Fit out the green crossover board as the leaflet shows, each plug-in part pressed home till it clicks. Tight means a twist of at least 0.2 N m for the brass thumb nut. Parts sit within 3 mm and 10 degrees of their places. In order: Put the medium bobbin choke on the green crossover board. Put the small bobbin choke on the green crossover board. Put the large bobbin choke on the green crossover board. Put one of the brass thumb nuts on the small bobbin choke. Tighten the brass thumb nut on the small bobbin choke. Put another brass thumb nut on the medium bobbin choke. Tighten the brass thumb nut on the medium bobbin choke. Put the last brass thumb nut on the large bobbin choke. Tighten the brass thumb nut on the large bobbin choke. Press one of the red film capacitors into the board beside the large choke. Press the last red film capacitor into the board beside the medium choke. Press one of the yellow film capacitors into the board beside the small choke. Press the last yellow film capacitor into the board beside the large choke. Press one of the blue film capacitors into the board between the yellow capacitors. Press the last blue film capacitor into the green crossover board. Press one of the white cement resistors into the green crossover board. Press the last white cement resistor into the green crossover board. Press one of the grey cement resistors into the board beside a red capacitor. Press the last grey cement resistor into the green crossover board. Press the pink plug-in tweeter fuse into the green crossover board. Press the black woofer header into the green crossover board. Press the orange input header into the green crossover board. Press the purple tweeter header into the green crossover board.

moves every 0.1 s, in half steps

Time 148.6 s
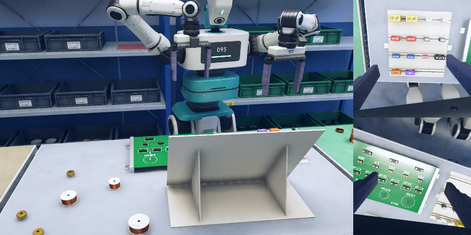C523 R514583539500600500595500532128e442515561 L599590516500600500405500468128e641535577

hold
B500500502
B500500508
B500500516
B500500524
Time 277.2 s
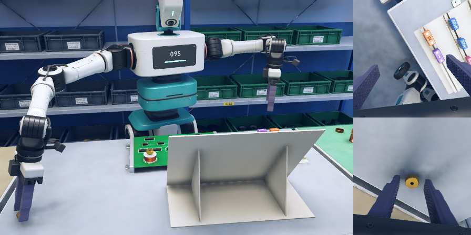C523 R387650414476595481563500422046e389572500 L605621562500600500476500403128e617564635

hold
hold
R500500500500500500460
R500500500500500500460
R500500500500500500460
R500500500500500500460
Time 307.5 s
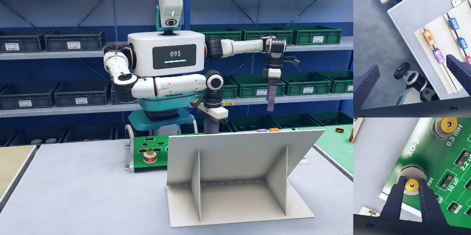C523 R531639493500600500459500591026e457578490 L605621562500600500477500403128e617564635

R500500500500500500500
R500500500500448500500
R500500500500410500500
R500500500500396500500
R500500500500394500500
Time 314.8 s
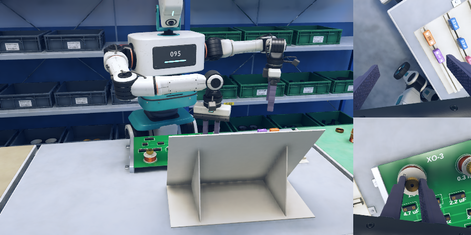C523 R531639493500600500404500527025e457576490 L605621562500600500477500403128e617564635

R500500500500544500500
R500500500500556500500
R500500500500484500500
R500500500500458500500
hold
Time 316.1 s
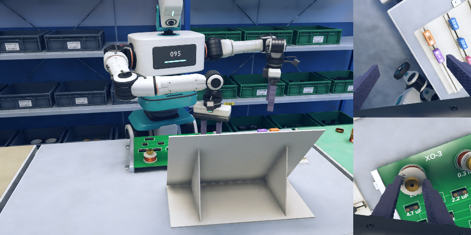C523 R531639493500600500406500534040e457576490 L605621562500600500477500403128e617564635

hold
hold
R500478500
R496454500
R475448499
R450452495
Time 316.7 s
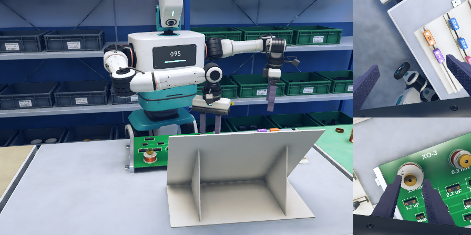C523 R529631493500600499406500534040e455572489 L605621562500600500477500403128e617564635

R424468491
R402486491
R393494492
R393494492
R394494490
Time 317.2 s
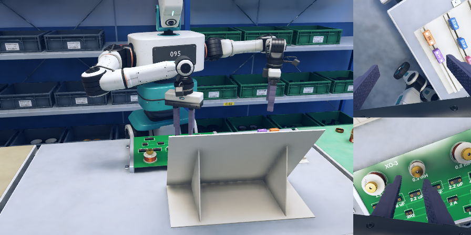C523 R503626491501600499406501534040e429571486 L605621562500600500477500403128e617564635

R392494489
R392494491
R393494492
R393494492
R392494489
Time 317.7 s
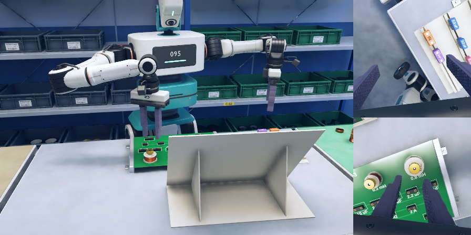C523 R474624489501600499406501534040e400571493 L605621562500600500477500403128e617564635

R392492489
R393492492
R394494490
R394494490
R399492490
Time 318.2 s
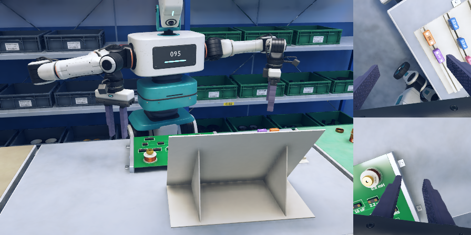C523 R444622486500600500406501534040e374568512 L605621562500600500477500403128e617564635

R407494491
R428496493
R452496496
R475498499
hold
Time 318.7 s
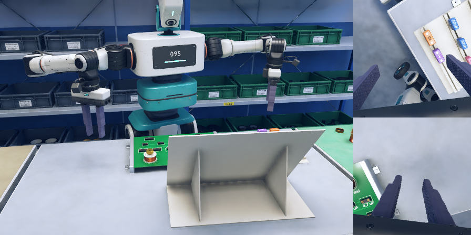C523 R426621484500600500406500534040e365566526 L605621562500600500477500403128e617564635

hold
hold
B499500495
B494500482
B489500465
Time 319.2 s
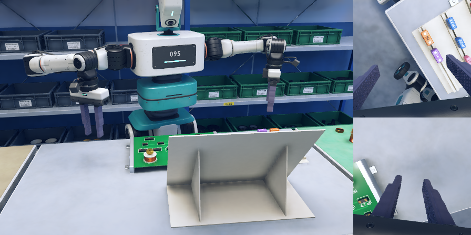C523 R424621487500600500407500536040e363566529 L604621560500600500474500403128e618564633

L498498499 B484501451
R497500501 B482501443
B482501442
R499500502 B484501448
B488501461
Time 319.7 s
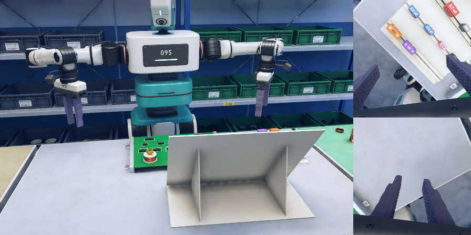C523 R399621510500600500416500555040e348566565 L591620545500600500455501411128e619564613

B494500479
R503500497 L502502501
hold
R501500498
hold
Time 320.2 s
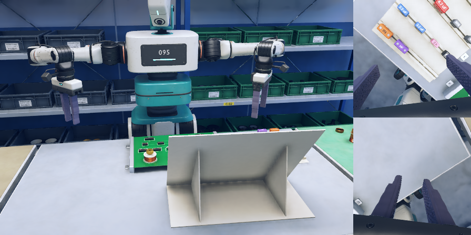C523 R395621515500600500418500558040e347566570 L588621542500600500452501412128e619564610

hold
hold
L503492497500500500460
L507486492500498500460
L519494480500490500460
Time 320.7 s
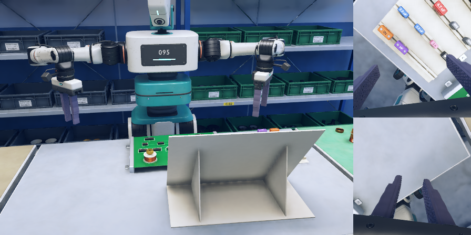C523 R395621515500600500418500558040e347566570 L589619541500600500453500412128e619564609

L530508467500480500500
L543520452500474500460
L553522443500470500460
L556522440500466500460
L557524439498466499470
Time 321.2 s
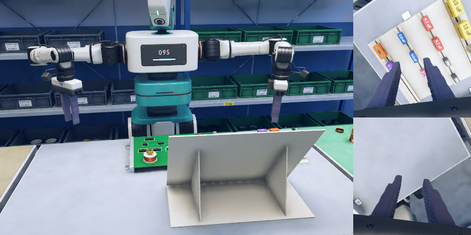C523 R395621515500600500418500558040e347566571 L603624526499600501480501402034e619561600

L555526438499466497500
L553530442499466497500
L545542451496468499500
L533552466496470499500e494498472
L518546481498478499500e496498483
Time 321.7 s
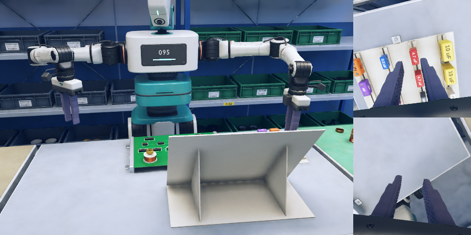C523 R395621515500600500418500558040e347566571 L614635514500600501510501400033e617560589

L506532490498486499500e498504493
L501518498498492499500e501508498
L500506500
hold
hold
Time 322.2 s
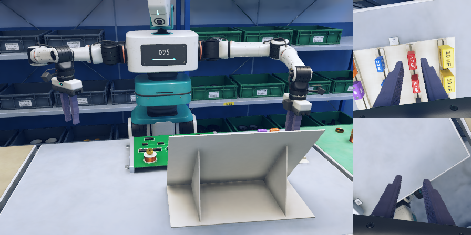C523 R395621515500600500418500558040e347566571 L615639513500600500515500401033e616561588

L502516501
L502530501
L503534499
L503530499501502498500
L502516501
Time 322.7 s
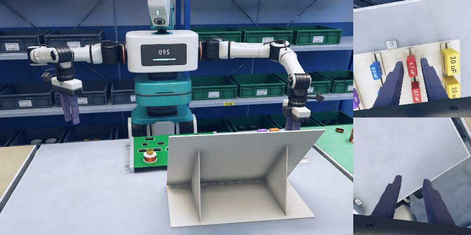C523 R395621515500600500418500558040e347566571 L615646513500600500514500401033e616563586

L500504500
hold
L500500500500500500467
hold
hold
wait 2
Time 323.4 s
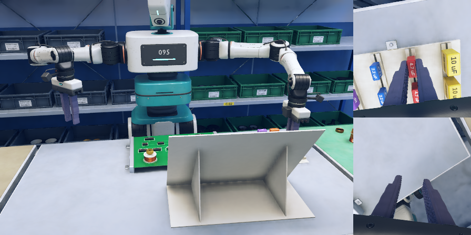C523 R395621515500600500418500558040e347566571 L615646513501600500514500401015e616563586

hold
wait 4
L498478499
L492456499
L470448501
L442452499
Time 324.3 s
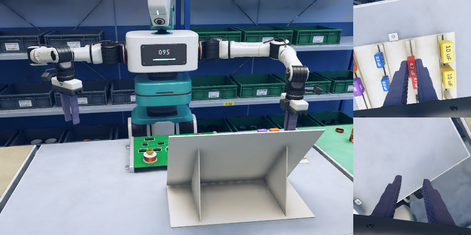C523 R395621515500600500418500558040e347566571 L612638513501600500514500401015e616561587

L417470497
L400490497e493484480
L396500497
L396498497
L396500497
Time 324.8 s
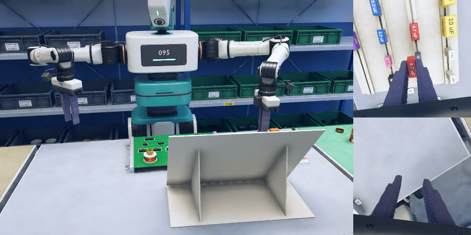C523 R395621515500600500418500558040e347566570 L583634512501600500514500401015e614558581

L394500497
L394500497
L396500497
L396500497e465486441
L396500497e458482438
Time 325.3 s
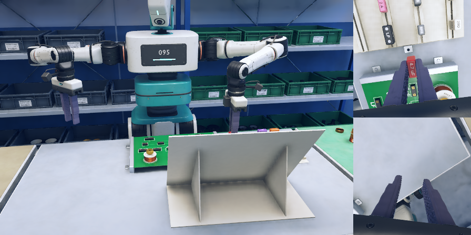C523 R395621515500600500418500558040e347566570 L553634511501600500514500401015e606555565

L400500497
L410502499499500502500
L436508498
L464514499
L486510499
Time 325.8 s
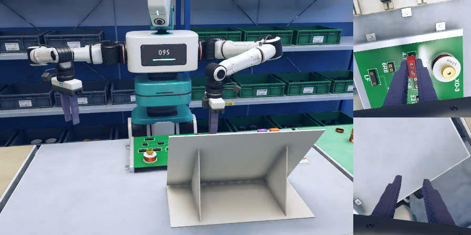C523 R395621515500600500418500558040e347566570 L535636511501600500514500401015e596554553

hold
L500500500
hold
L500502500
L500508500
L503516499
L503516499
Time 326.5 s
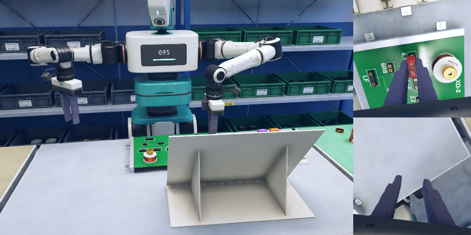C523 R395621515500600500418500558040e347566570 L535638511500600500514500401015e596556552

L500512500
L500512500
L502514501
L502520501
L503526503
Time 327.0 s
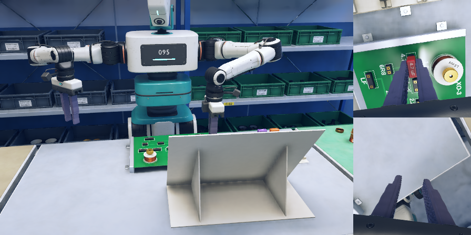C523 R395621515500600500418500558040e347566570 L535640511500600499514499401015e596556552

L503528503
hold
hold
L501518503502500501500
L501516503
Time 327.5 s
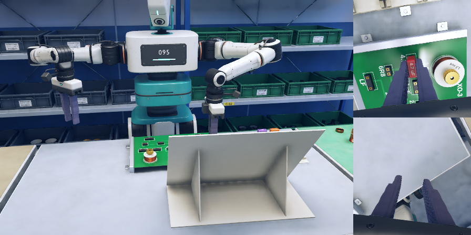C523 R395621515500600500418500558040e347566571 L535641511500600499514499401015e596557552

L499508502
L500498500
hold
L499496502
hold
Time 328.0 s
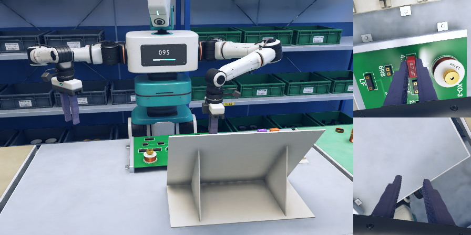C523 R395621515500600500418500558040e347566570 L535641511500600500514500401015e596557552

hold
L500498500500500500515
L500500500
hold
hold
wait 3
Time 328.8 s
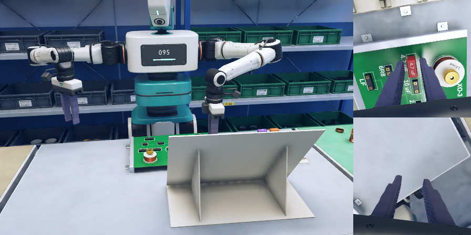C523 R395621515500600500418500558040e347566570 L535641511500600500514500401030e596557552

L502484501500500500503
L508468501
L532472500
L558486500e529492535
L582496500e537498547
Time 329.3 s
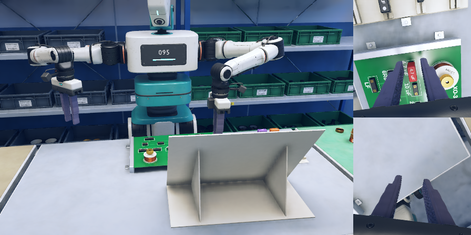C523 R395621515500600500418500558040e347566571 L543636511500600500514500401033e600555557

L594498501e544504558
L601502501
L601502501
L601500501
L599500501
